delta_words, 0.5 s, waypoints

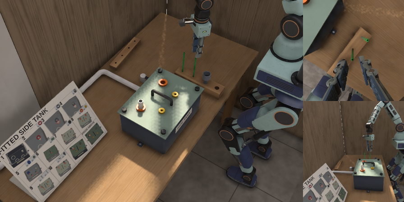R 205 1104 1198, -1 100 0, -29 0 96, 30. Base. Camera 1324, -1 78 63, 100 1 0

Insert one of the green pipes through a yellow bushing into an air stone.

R down 17 near 2 tipaway 0 close 8 B500500500
